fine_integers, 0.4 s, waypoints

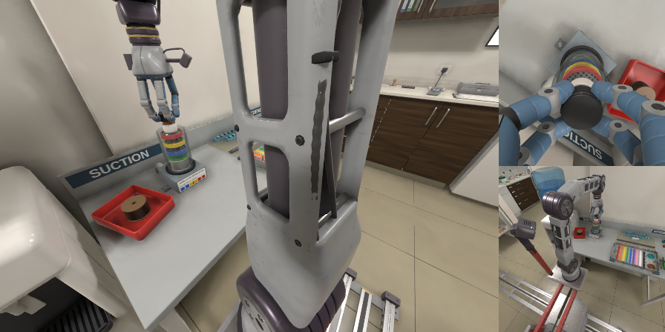R 750 -93 220, 0 0 -100, -65 76 0, 15, tips 20 -14 145, 18 17 146, -18 16 146, -18 -16 145. Base. Camera 304 120 358, 51 -65 -57, -79 -61 0
75034,-9257,21964,-10957,29413,10,1469,2011,-1416,14520,1842,1653,14556,-1842,1567,14551,-1842,-1592,14542,0,0,0

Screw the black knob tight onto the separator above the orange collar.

75039,-9261,22160,512,31376,3,0,1873,1288,12994,1842,-2249,12103,-1842,-2272,12108,-1842,2173,12163,-2,-4,0
